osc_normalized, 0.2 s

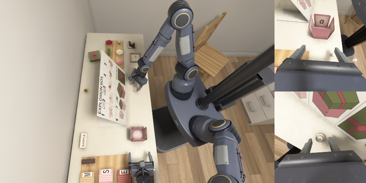R 347 -276 58, 16 7 -99, 40 -92 0, 56. L 476 159 67, -20 -67 -71, -96 28 0, 102. Base. Camera 567 146 923, -22 -39 -89, -94 32 9

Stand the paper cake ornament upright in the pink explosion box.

[-0.003, 0.000, -0.008, 0.000, 0.000, 0.000, -0.02, 0.000, 0.000, 0.000, 0.000, 0.000, 0.000, -0.86, 0.000, 0.000, 0.000]
